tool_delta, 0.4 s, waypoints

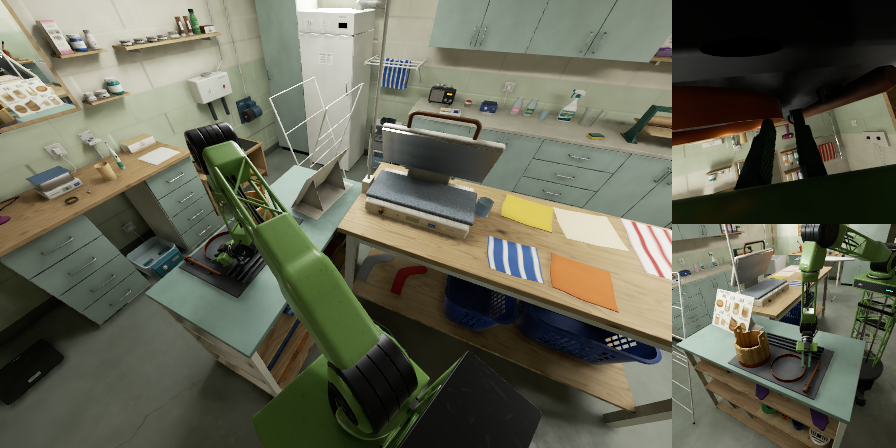R -578 917 708, -83 54 9, -10 0 -99, 23. Base. Camera 952, 0 70 72, 100 0 0

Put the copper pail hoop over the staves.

R507501513500500500477 B500500500
